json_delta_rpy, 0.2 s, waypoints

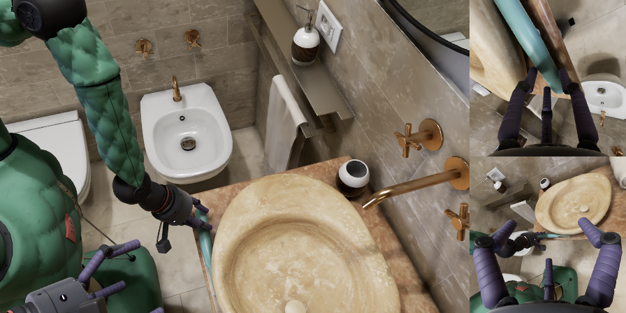R 360 -305 335, 81 33 -48, 39 -92 3, 102. L 480 -91 32, 51 -5 -86, -86 3 -51, 41. Camera 446 -506 893, 16 55 -82, 96 -28 0

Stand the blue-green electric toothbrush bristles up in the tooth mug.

{"right": {"position": {"x": 13.0, "y": 3.9, "z": -4.2}, "rotation": {"roll": 2.0, "pitch": 0.5, "yaw": 0.8}}, "left": {"position": {"x": -8.3, "y": -1.5, "z": 18.7}, "rotation": {"roll": -6.1, "pitch": 0.2, "yaw": -5.4}, "grip": 0.31}}
